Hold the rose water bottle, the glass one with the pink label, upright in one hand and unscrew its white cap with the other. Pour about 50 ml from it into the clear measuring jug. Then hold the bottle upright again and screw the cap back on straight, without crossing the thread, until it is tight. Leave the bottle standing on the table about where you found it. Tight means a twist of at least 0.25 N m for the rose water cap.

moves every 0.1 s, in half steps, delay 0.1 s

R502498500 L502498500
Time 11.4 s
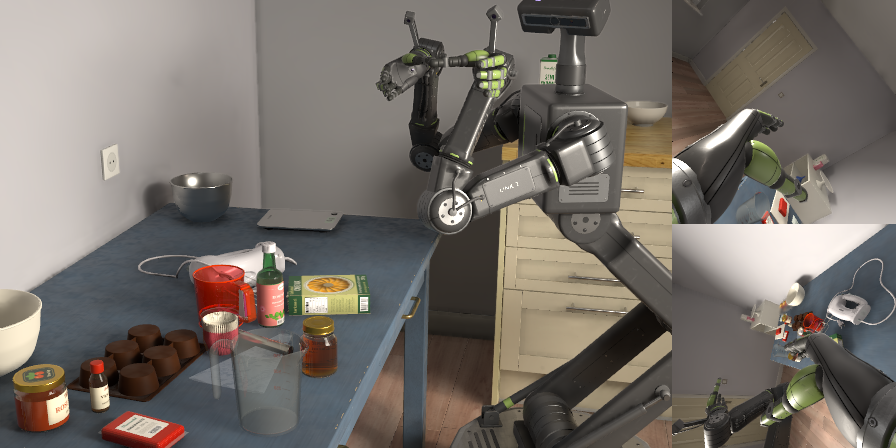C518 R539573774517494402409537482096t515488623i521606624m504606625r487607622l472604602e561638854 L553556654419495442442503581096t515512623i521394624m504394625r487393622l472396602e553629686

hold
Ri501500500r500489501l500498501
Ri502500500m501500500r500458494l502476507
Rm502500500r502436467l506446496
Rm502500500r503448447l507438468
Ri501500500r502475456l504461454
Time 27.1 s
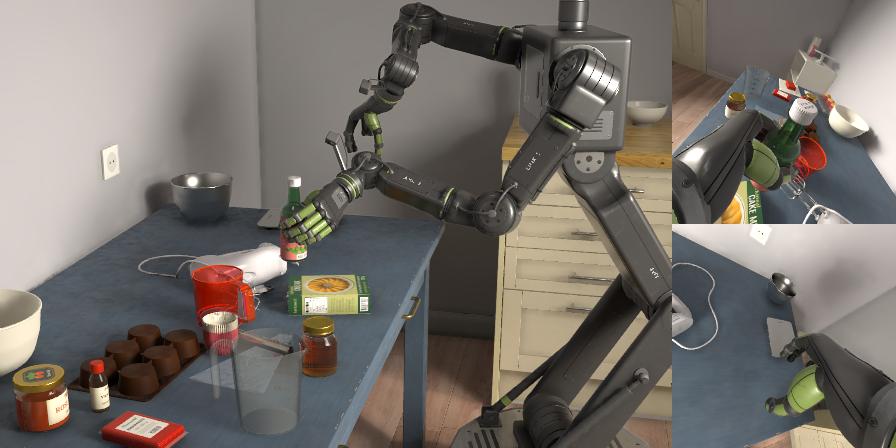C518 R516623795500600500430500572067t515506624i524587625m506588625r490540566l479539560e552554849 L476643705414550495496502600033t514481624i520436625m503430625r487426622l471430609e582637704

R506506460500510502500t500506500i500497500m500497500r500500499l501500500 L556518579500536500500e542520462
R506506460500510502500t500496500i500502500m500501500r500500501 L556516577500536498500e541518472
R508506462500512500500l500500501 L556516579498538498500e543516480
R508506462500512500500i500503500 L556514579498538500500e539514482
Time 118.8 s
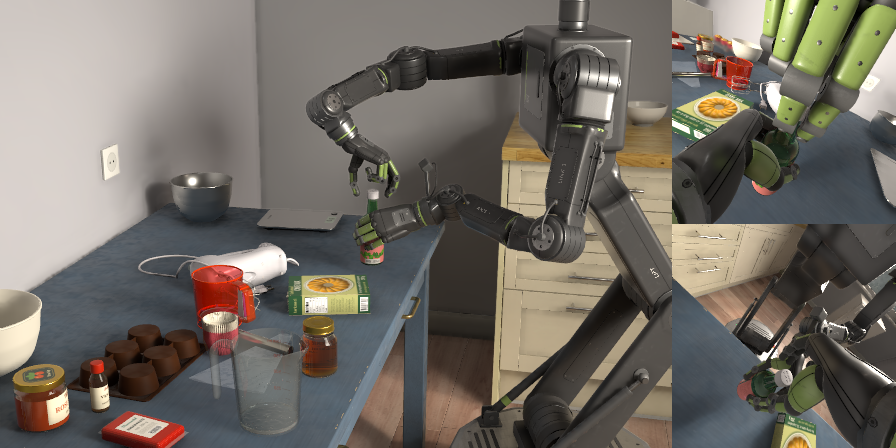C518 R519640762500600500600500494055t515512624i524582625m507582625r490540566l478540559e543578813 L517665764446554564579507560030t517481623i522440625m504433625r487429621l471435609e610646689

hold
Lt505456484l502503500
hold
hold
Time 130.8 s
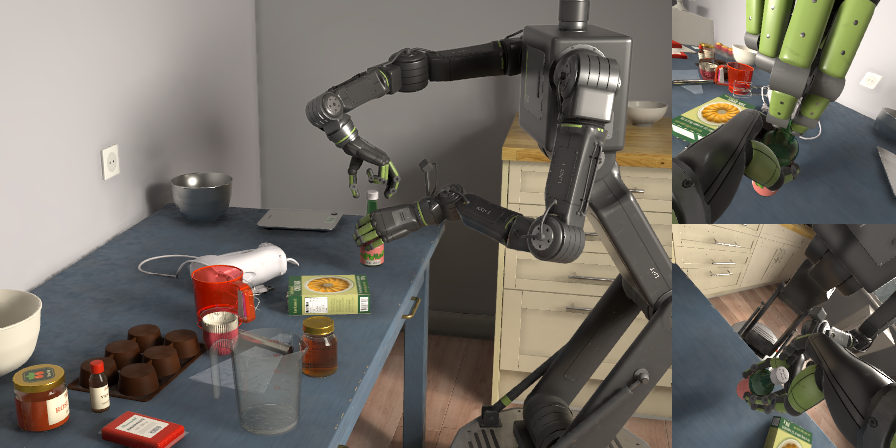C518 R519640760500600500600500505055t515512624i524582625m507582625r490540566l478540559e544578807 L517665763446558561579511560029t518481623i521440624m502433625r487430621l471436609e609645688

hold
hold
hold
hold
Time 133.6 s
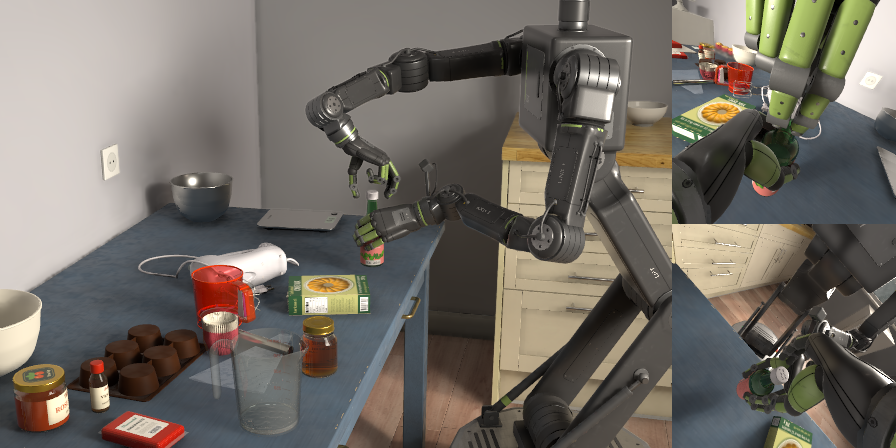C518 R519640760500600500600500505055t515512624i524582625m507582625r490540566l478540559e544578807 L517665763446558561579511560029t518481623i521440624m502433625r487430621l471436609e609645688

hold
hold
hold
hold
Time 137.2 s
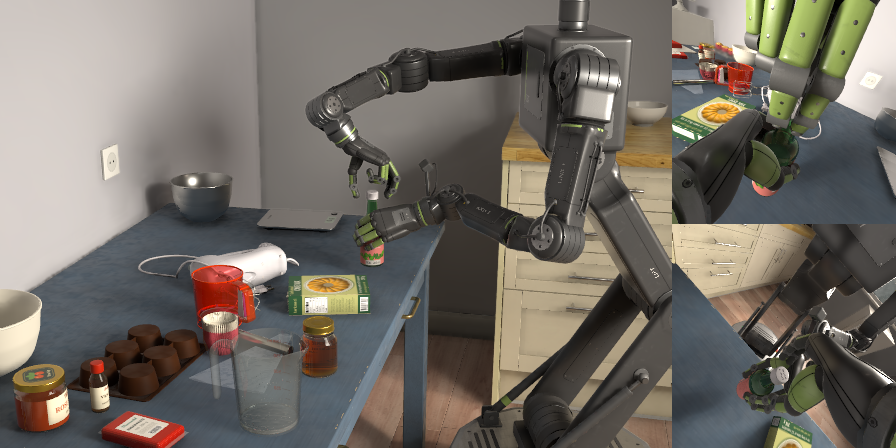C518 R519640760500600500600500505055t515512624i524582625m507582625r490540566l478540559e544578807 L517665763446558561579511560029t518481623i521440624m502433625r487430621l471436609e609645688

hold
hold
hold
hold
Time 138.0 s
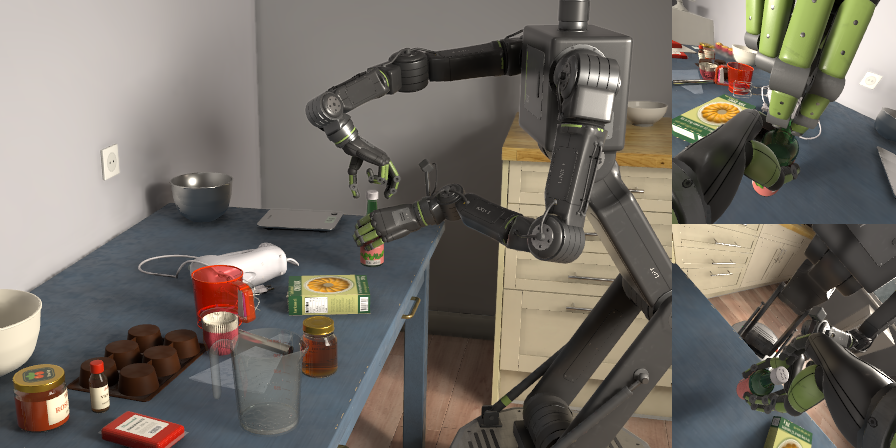C518 R519640760500600500600500505055t515512624i524582625m507582625r490540566l478540559e544578807 L517665763446558561579511560029t518481623i521440624m502433625r487430621l471436609e609645688

hold
hold
hold
hold
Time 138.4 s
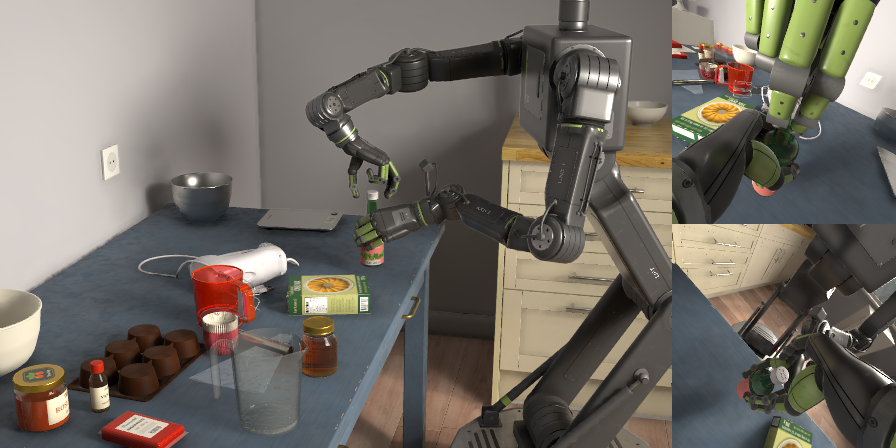C518 R519640760500600500600500505055t515512624i524582625m507582625r490540566l478540559e544578807 L517665763446558561579511560029t518481623i521440624m502433625r487430621l471436609e609645688

hold
hold
hold
hold
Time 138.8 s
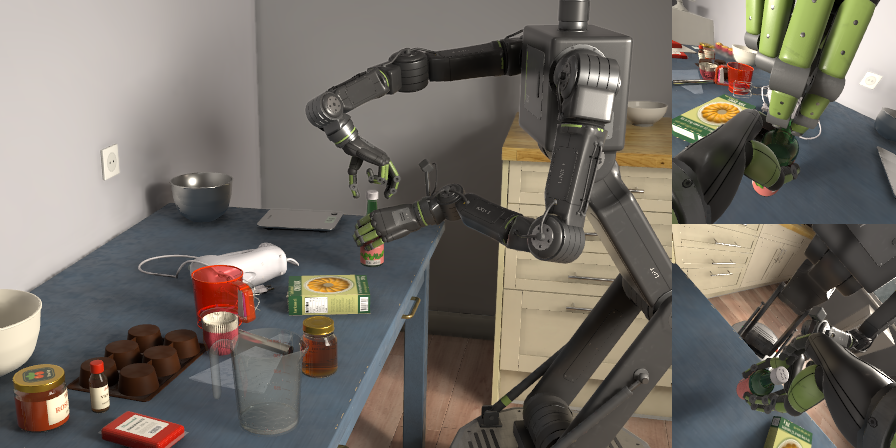C518 R519640760500600500600500505055t515512624i524582625m507582625r490540566l478540559e544578807 L517665763446558561579511560029t518481623i521440624m502433625r487430621l471436609e609645688

hold
hold
hold
hold
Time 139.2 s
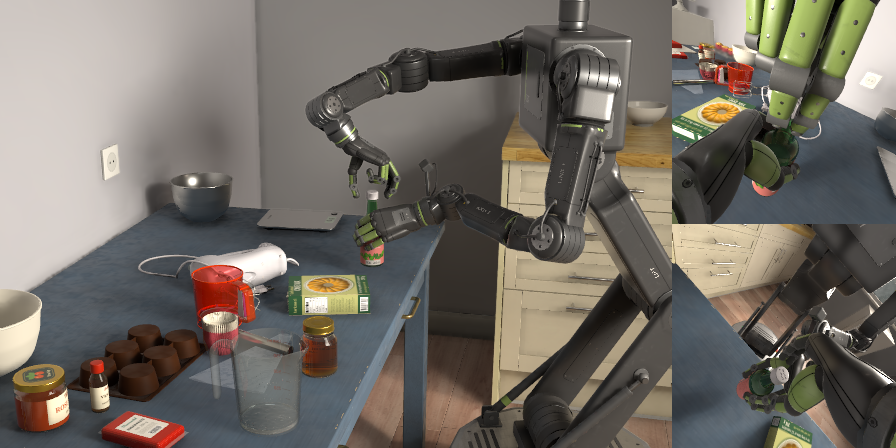C518 R519640760500600500600500505055t515512624i524582625m507582625r490540566l478540559e544578807 L517665763446558561579511560029t518481623i521440624m502433625r487430621l471436609e609645688

hold
hold
hold
hold
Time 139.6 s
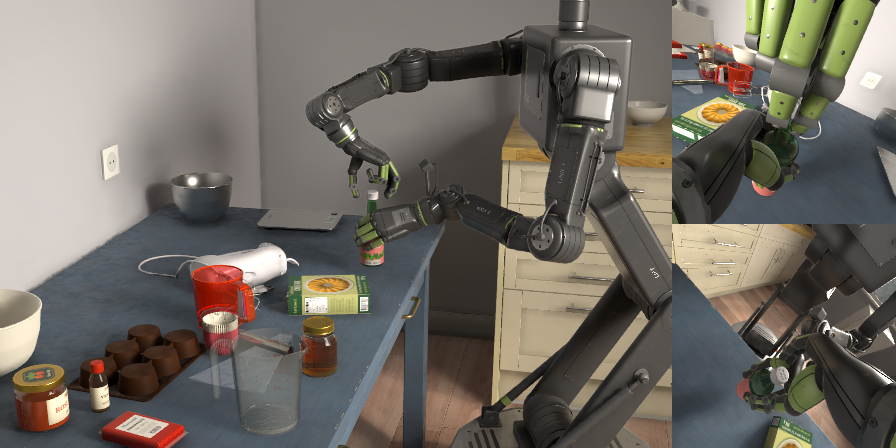C518 R519640760500600500600500505055t515512624i524582625m507582625r490540566l478540559e544578807 L517665763446558561579511560029t518481623i521440624m502433625r487430621l471436609e609645688

hold
hold
hold
hold
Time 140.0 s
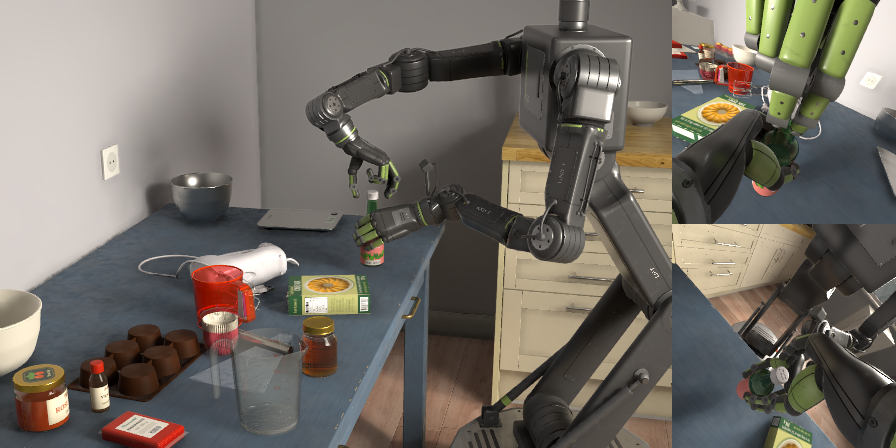C518 R519640760500600500600500505055t515512624i524582625m507582625r490540566l478540559e544578807 L517665763446558561579511560029t518481623i521440624m502433625r487430621l471436609e609645688

hold
hold
hold
hold
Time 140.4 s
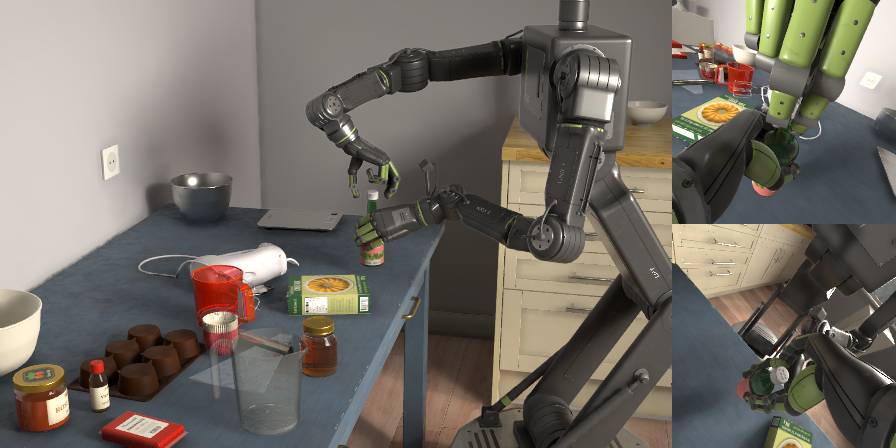C518 R519640760500600500600500505055t515512624i524582625m507582625r490540566l478540559e544578807 L517665763446558561579511560029t518481623i521440624m502433625r487430621l471436609e609645688

hold
hold
hold
Lt501457485i499518494r500506498l503504499
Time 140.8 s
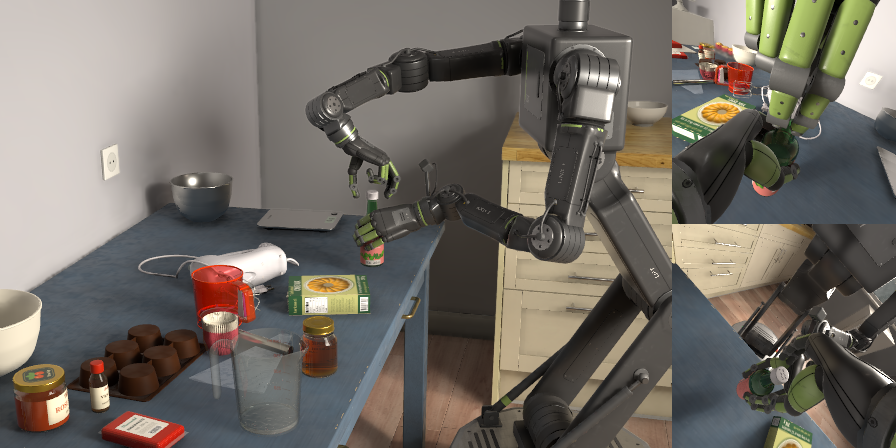C518 R519640760500600500600500505055t515512624i524582625m507582625r490540566l478540559e544578807 L517665763446558561579511560029t518481623i521440624m502433625r487430621l471436609e609645688

hold
hold
hold
Lr500505499l502503499
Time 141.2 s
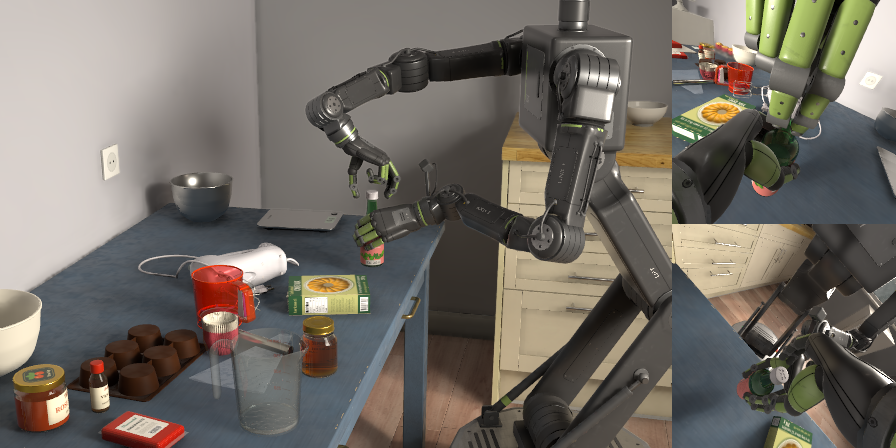C518 R519640760500600500600500505055t515512624i524582625m507582625r490540566l478540559e544578807 L517665763446558561579511560030t518481624i521439625m502433625r486430621l471436609e609645688

hold
hold
hold
hold
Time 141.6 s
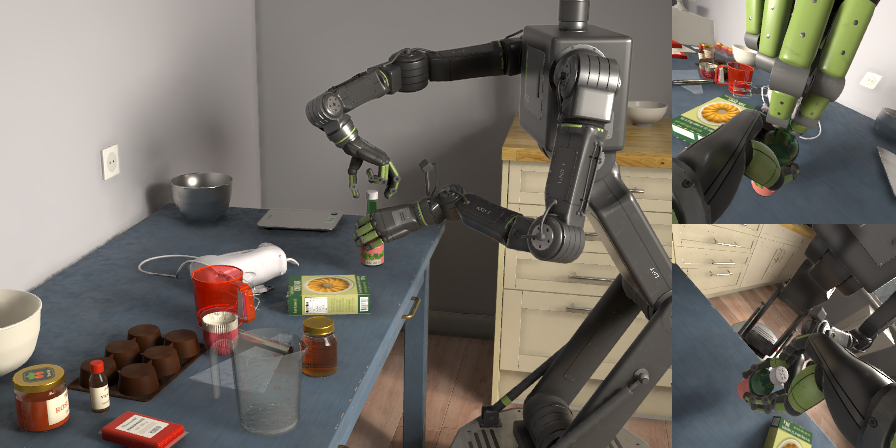C518 R519640760500600500600500505055t515512624i524582625m507582625r490540566l478540559e544578807 L517665763446558561579511560030t517481624i521439625m502433625r486430621l471435608e609645688

hold
hold
R504498502500490500500t500505500i500495500m500495500
R504498500500480500500
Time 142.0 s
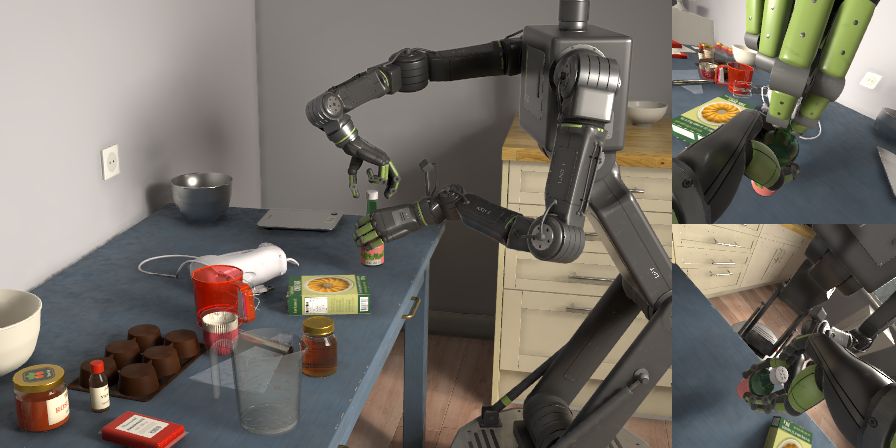C518 R519640760500600500600500505055t515512624i524582625m507582625r490540566l478540559e544578807 L517665763446558561579511560030t517481624i521439625m502433625r486430621l471435608e609645688

R504498500500478500500t500505500i500495500m500495500
R504498500500480500500t500504500i500495500m500495500
R502498500500486502500t500504500i500495500m500495500
R502498500i500495500m500495500
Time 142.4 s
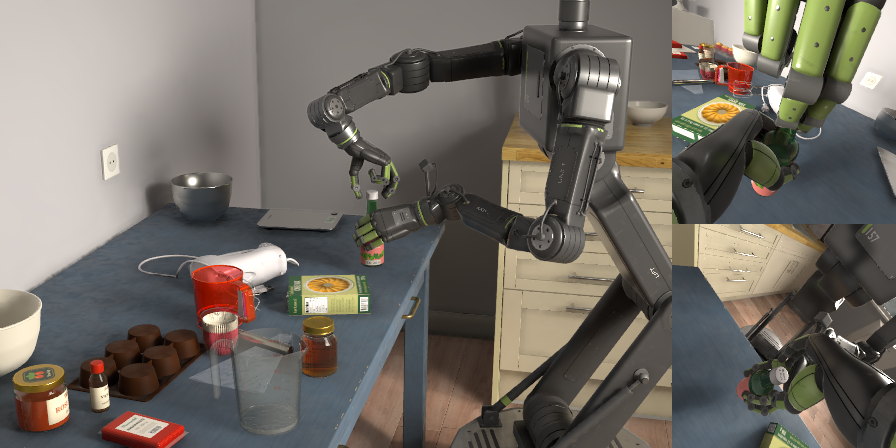C518 R519640760501600500598499520044t515517624i524576625m507576625r490540566l478540559e544578803 L517665763446558561579511560030t517481624i521439625m502433625r486430621l471435608e609645688

Rt500503500i500495500m500495500
Rt500503500i500495500m500495500
Rt500503500i500495500m500495500
Rt500503500i500495500m500495500
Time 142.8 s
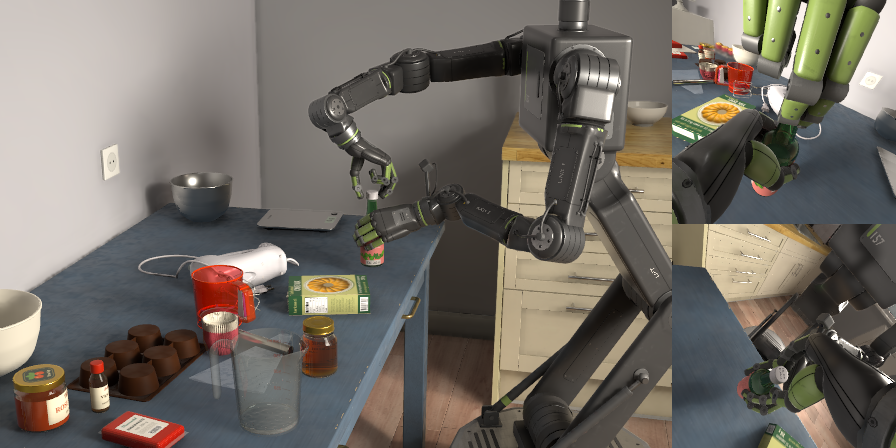C518 R519640760500600500597500522034t515521624i524569625m507569625r490540566l478540559e544578803 L517665763446558561579511560030t517481624i521439625m502433625r486430621l471435608e609645688

Rt500504500i500495500m500495500
R504498502500502500500i500499500m500495500
R504498502500510500500t500504500i500501500m500495500
R502498500500522500500t500504500m500498500
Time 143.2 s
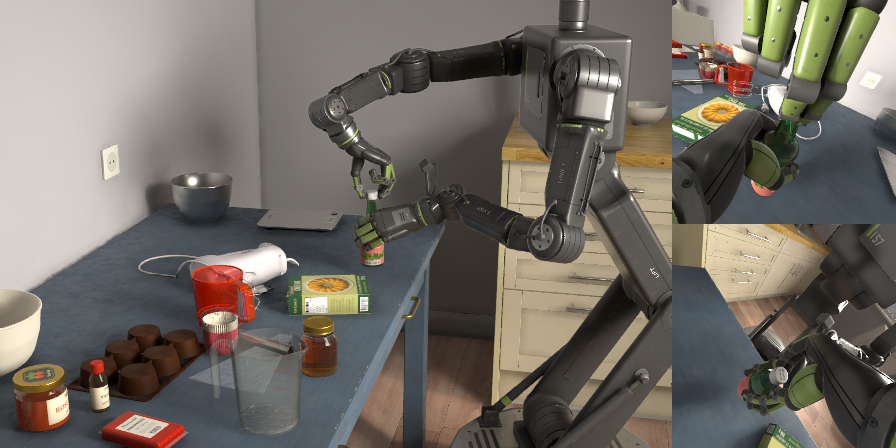C518 R519640760500600500598500522025t515525624i524565626m507563625r490540566l478540559e544578803 L517665763446558561579511560030t518481624i521439625m502433625r486430621l471435608e609645688

R502498500500540500500t500504500m500501500e497498524
R502498502500554500500t500506499i499495499m499496498l501500500
R504498504500562500500t500510497i499492498m499492497r500500497l501500497 Li499519493l501503500
R504498502500568500500t501510497
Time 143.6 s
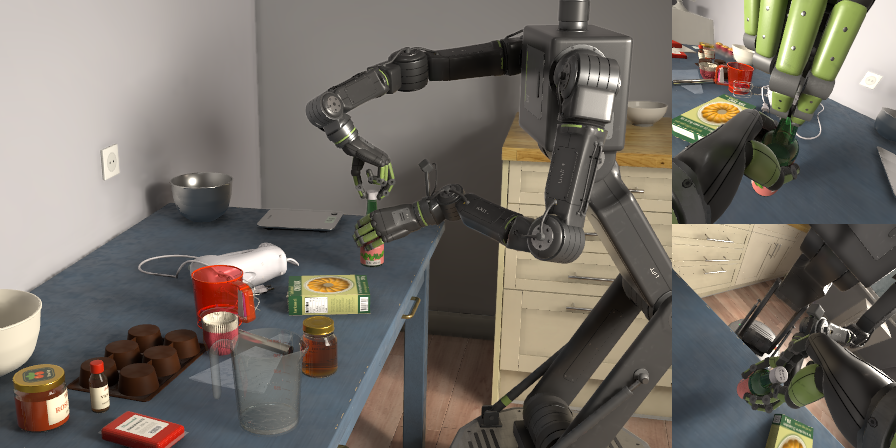C518 R519640759500600500600500494023t515527624i524566626m506563626r490540566l478540559e544578809 L517665763446558561579511560030t517481624i521439625m502433625r486430621l471435608e609645688

R504498502500570500500t501513496i499493498m500493497r500500497e501500570
R504498502500568500500t502516496i499493498m500493497r500500497l501500498
R504496500500568500500t502519494i499491497m500492496l501501498
R504496500500568500500t502521493i499490497m500490496r500500497l500501498 Li498517494l502504499
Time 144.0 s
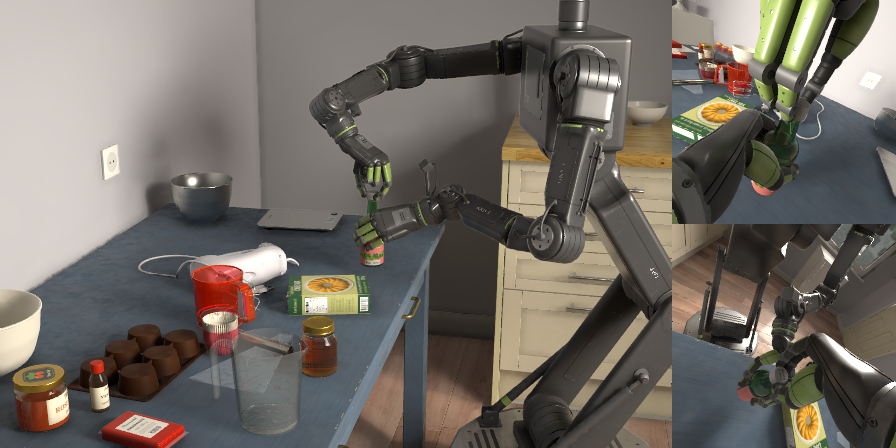C518 R519640760500600501584500446020t515528624i524564625m506561625r490540562l479540556e544578824 L517665763446558561579511560030t517481624i522440624m502433625r486430621l471435609e609646688

R504498500500568500500t502523492i498489497m499489495r500500497l500500498e513492565
R504498500500568500500t503524492l500500498
R504498500500568500500m499488495r500501497l500501498
R506498500500568500500i498488496l500501498e514472547 Li499518494
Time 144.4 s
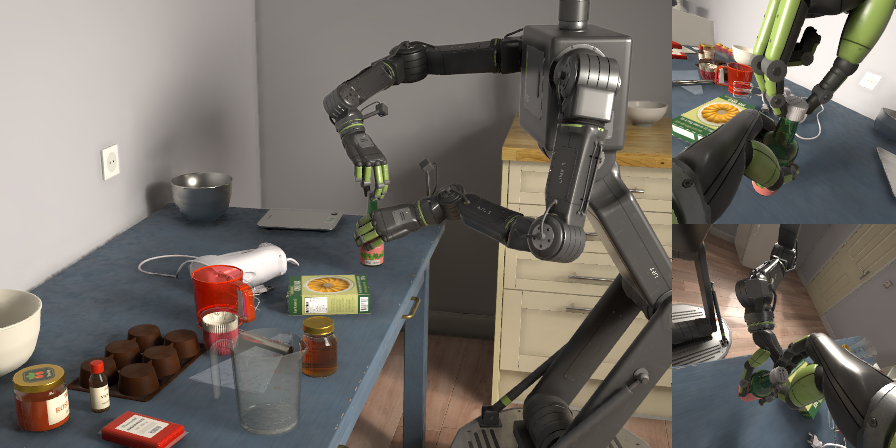C518 R519640760500600500546500411019t515528624i524564625m505560625r490540559l479540553e547577839 L517665763445557561579512560029t517481624i521440624m502433625r486429621l470435609e609645688

R506498500500568500500
R504498500502568500500
R504500500502562500500m500489495r499501499l500501499
R504500498502554502500e501424488
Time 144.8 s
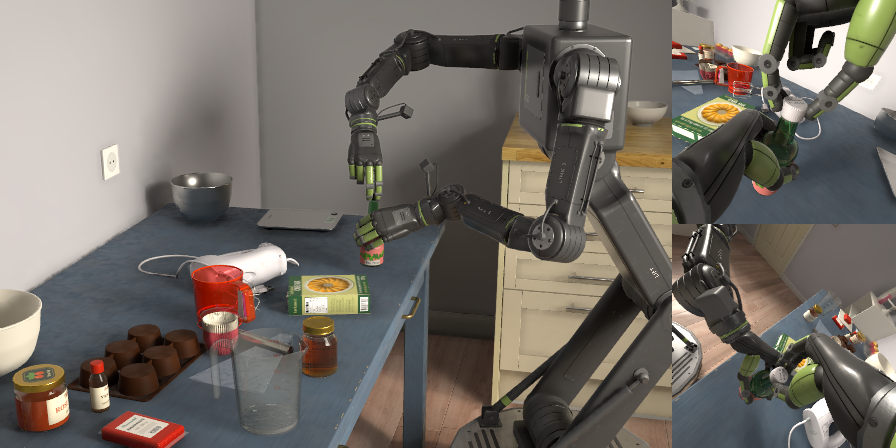C518 R519640760501600500496500400019t515528624i523564625m505560625r490541557l478541552e550569848 L517665763445557561579512560030t516481624i521440625m502433625r486429621l470435609e610645688

R504500500502550502500
R504498500502546500500e499454480
R506498498502544500500e500500500
R504500500502548500500e499538514 L500496500
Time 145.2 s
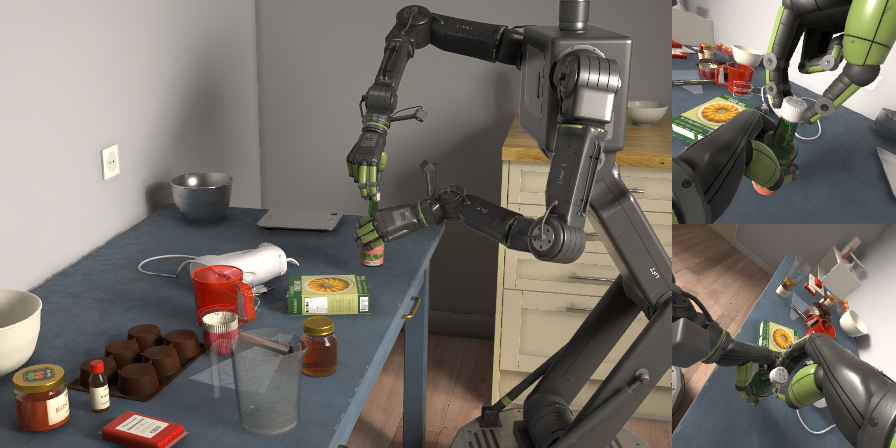C518 R519640760500600500459500409019t515528624i523564625m505560625r490542556l478542551e550556845 L517665763445557561579512560030t516481624i521440625m502433625r486429621l470435609e610646688

R502500500502556500500
R502498500502564502500 Lt504457484i499518493l501504499
R502498498504570502500
R502498498504570502500
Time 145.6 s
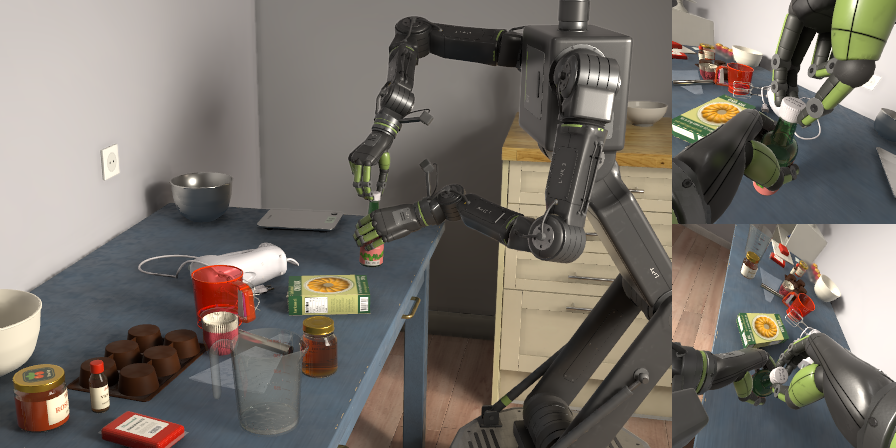C518 R519640760501600499426500433019t515528624i523564625m505560625r490542556l478542551e549564847 L517665763445557561579512560029t516481624i521440625m502433625r486429621l470435609e610646688

R502498498502568502500
R500498498502570500500
R500498500504570500500e481512441
R502498500504570500500t502524491r500501500
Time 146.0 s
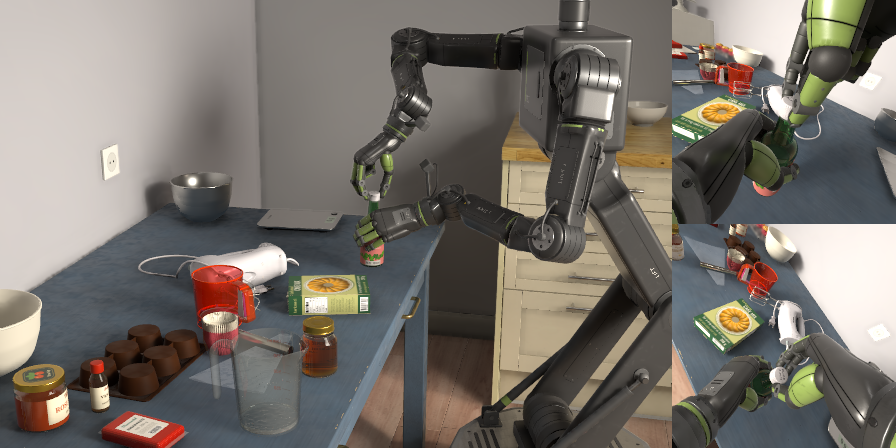C518 R519640760500600499404500473019t515528624i523564625m505560625r490542556l478542551e546570839 L517665763445557561579511560029t517481623i520440624m502433625r486430621l469436608e610646688

R502498498504568502500
R502498498504568500500e489516433
R502498500504566500500e493510438 Lt502457485i500520493
R502496500502562500500e495506444 Le492498500
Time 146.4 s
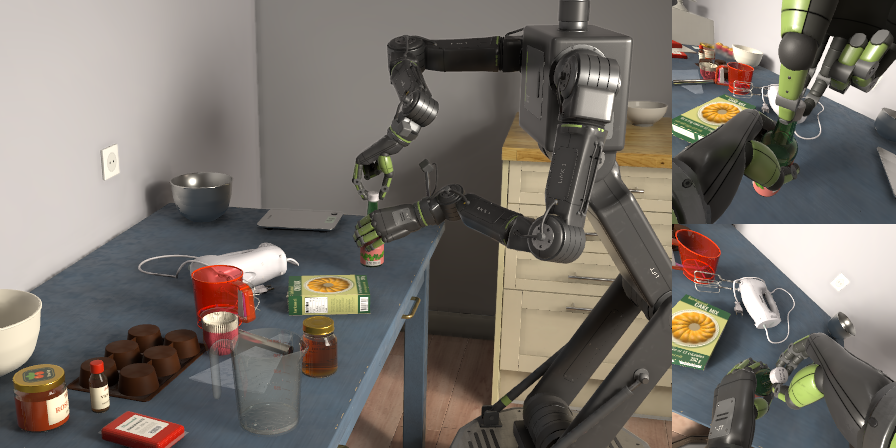C518 R519641760500600499405501530019t515529624i523564625m505560625r490542556l478542551e544573827 L517665763446557561579511560029t517480623i520440624m502433625r486430621l469436608e609646688

R502496500502556500500
R504500502504550500500
R504494500502542500500
R504498500502534500500e501508474 Li499519493l503504500
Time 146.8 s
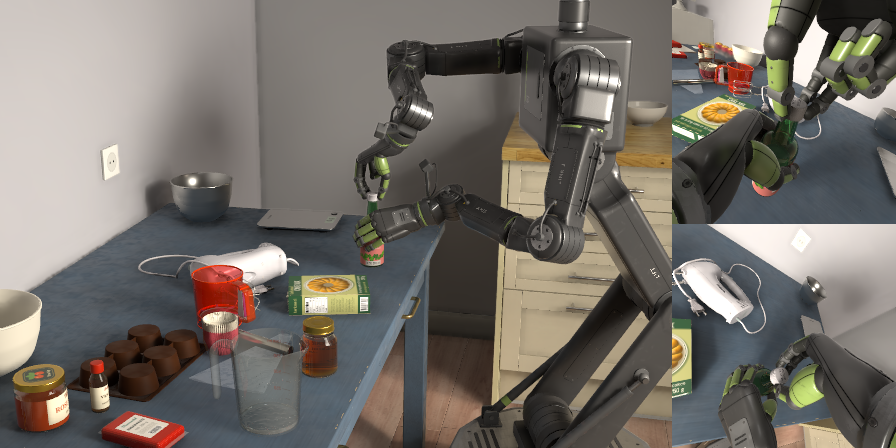C518 R519641760500600500425500567019t512529623i523564625m505561625r490543556l478542551e543575817 L517665763446557561579511560029t517481624i521440625m502433625r486430621l470436608e609646688

R502498500502528500500t508523492m500487494e499488472
R502498502500522500500 Le498502502
R504498502500514500500t511523492
R502494500500508500500
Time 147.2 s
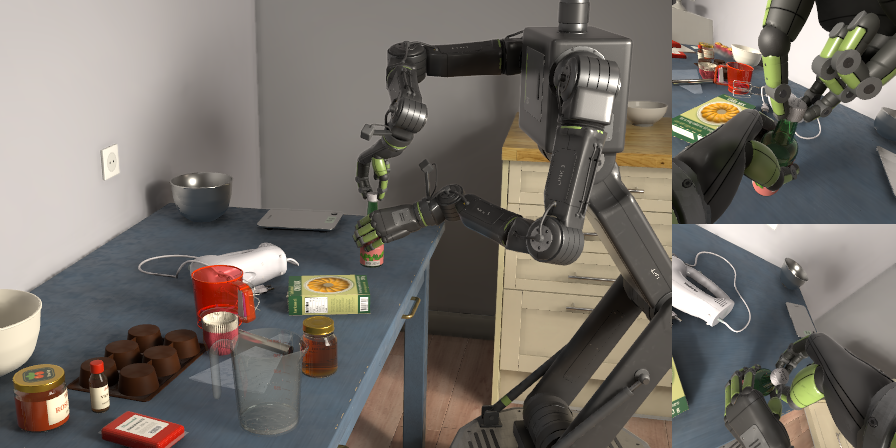C518 R519641760500600500441500581018t509529623i524562625m506561625r490543556l478542551e543574812 L517666763446558561580511560029t517481624i521440625m502433625r486430621l470435609e609646688

hold
Rt513524492
R504496502500502500500
hold
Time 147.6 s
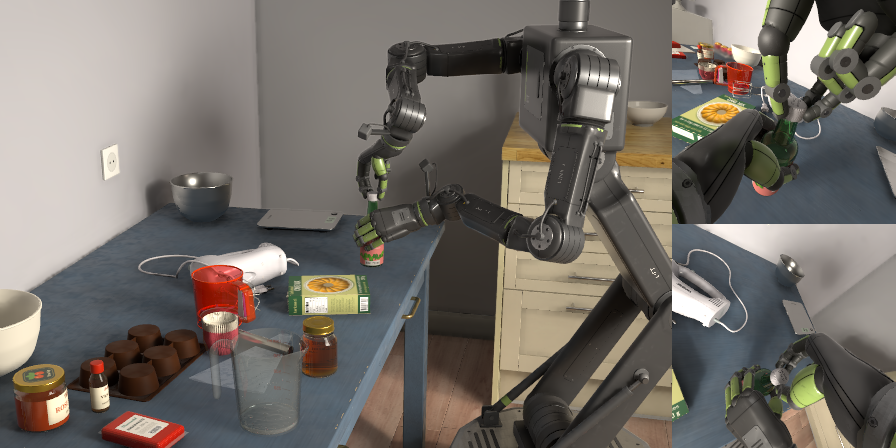C518 R519641760500600500444500583018t509529623i524562625m506561625r490543556l478542551e543574811 L517665763446558562580511559029t517481624i521440625m502433625r486430621l470435609e609645688

Rt514524492
R502498500
hold
Rt515524491
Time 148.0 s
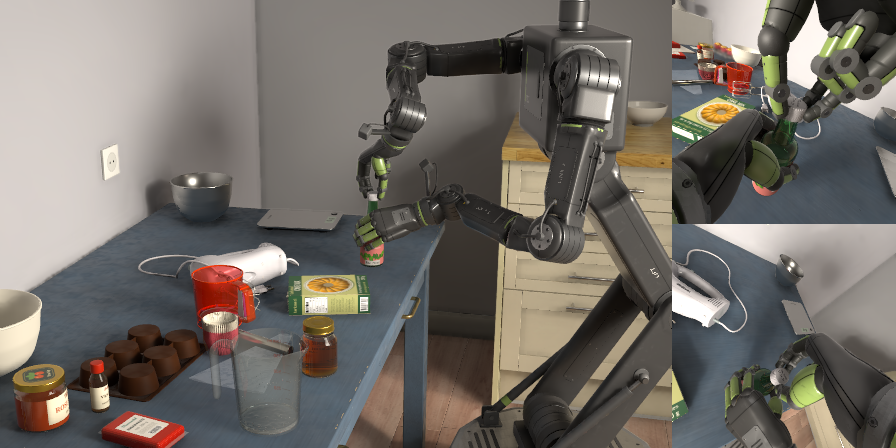C518 R520641760500600500444499583018t509529623i524562625m506561625r490543556l478542551e543574811 L517665763446558562580511559029t517481624i521440625m502433625r486430621l470435609e609645687

hold
hold
Rt516525491
hold
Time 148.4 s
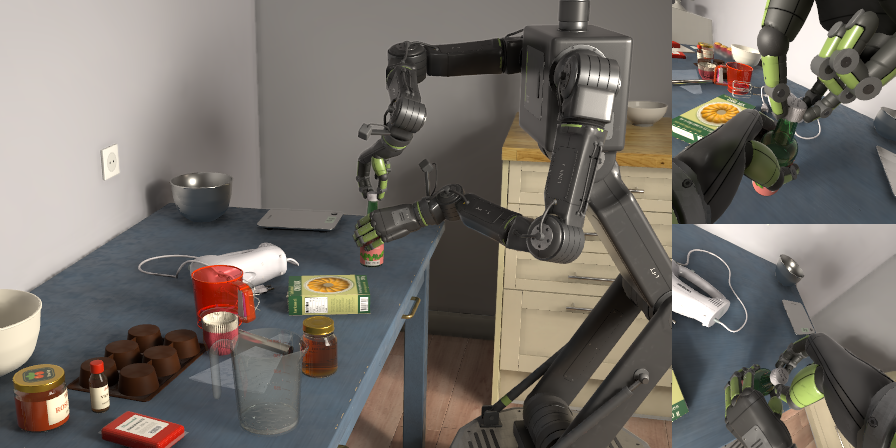C518 R520641760500600500444499583018t510529623i524562625m506561625r490543556l478542551e543574811 L517665763446558562580511559029t517481624i521440625m502433625r486430621l470435609e609645687

hold
hold
Rt517525490i497489496
L502496502498498500500
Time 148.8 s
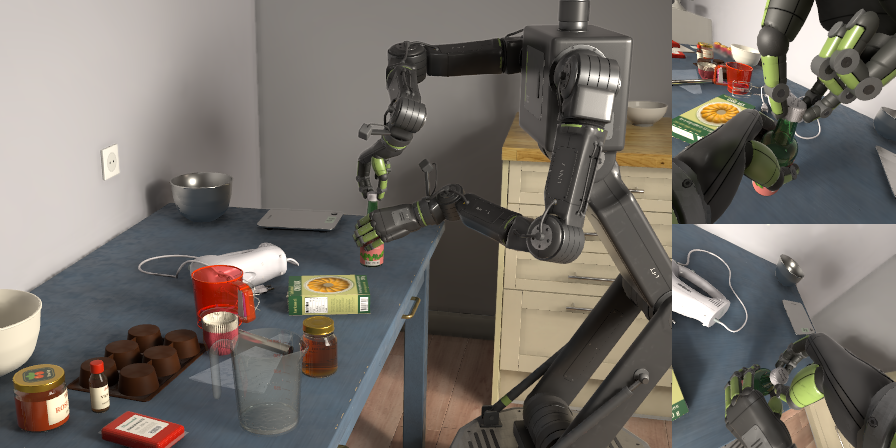C518 R520641760500600500444499583018t511529623i524563625m506561625r490543556l478542551e543574811 L517665763446558562580511559029t516481624i521440625m502433625r486430621l470435609e609645687

hold
hold
hold
hold
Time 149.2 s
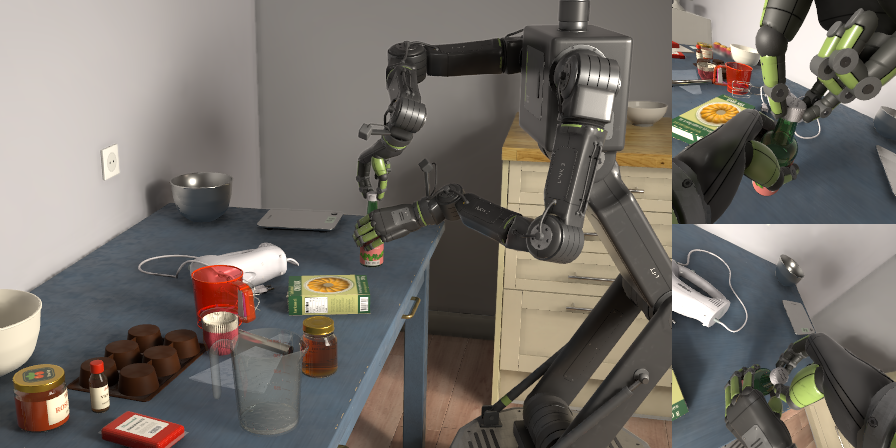C518 R520641760500600500443499583019t511529623i523563625m506561625r490543556l478542551e543574811 L517665763447558562580511559029t516481623i521440625m502433625r486430621l470435609e608645687

hold
hold
L502496500t504457485m501510497
hold
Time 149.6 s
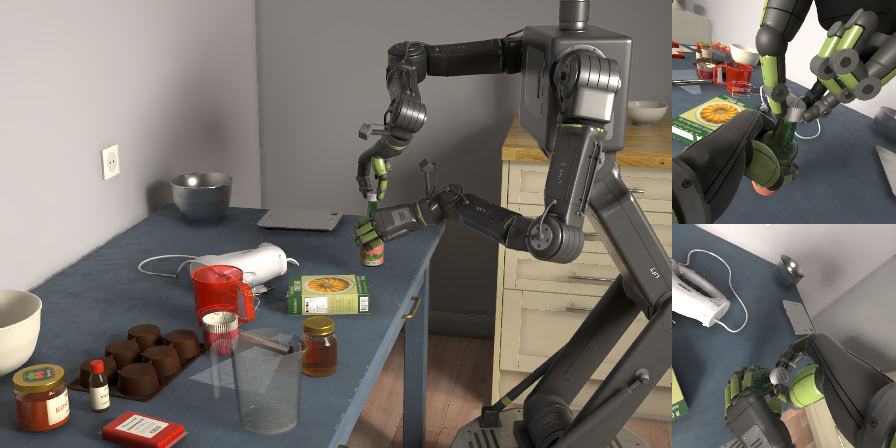C518 R520641760500600500443499582019t511529623i523563625m506561625r490543556l478542551e543574811 L517665763447558562580511559029t516481623i521440625m502433625r486430621l470435609e608645687

hold
hold
hold
Ri498488496m499486493
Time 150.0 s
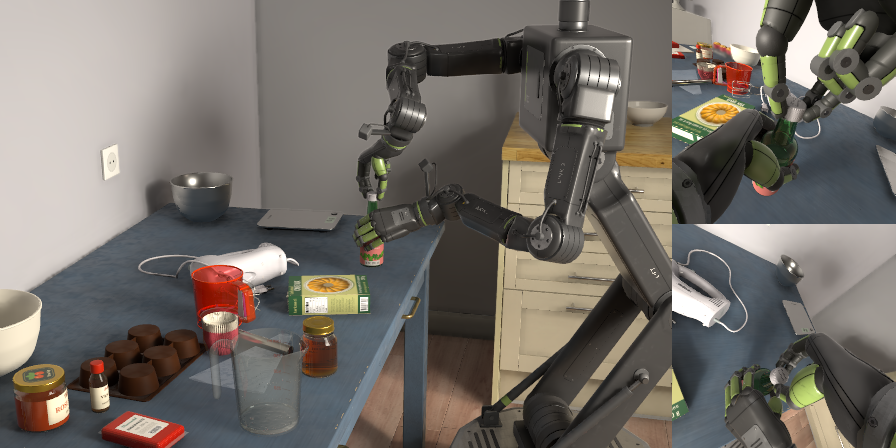C518 R520641760500600500443499582019t511529623i523563625m506561625r490543556l478542551e543574811 L517665763447558562580511559029t516481623i521440625m502433625r486429621l470435609e608645687

hold
hold
hold
hold
